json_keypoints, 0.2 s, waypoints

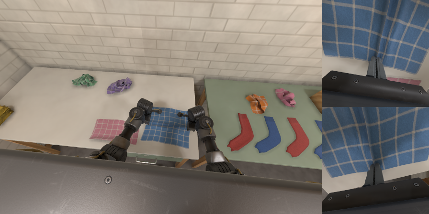R 468 -154 813, 0 0 -100, 100 -6 0, 2. L 487 135 813, 0 0 -100, -100 7 0, 2. Base. Head 6 57. Camera 118 7 1597, 54 5 -84, 10 -99 0
{"right": {"points": [468.0, -154.2, 933.3, 457.5, -153.7, 813.2, 479.5, -155.1, 813.3]}, "left": {"points": [487.2, 135.3, 933.2, 476.3, 136.0, 813.2, 498.2, 134.4, 813.2]}, "base": [0.0, 0.0, 0.000], "head": [0.100, 0.999]}

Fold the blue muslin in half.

{"right": {"points": [468.6, -154.3, 929.1, 458.6, -153.8, 809.1, 478.6, -155.1, 809.2]}, "left": {"points": [487.0, 136.2, 929.1, 476.3, 136.8, 809.1, 496.3, 135.4, 809.0]}, "head": [0.101, 0.999]}
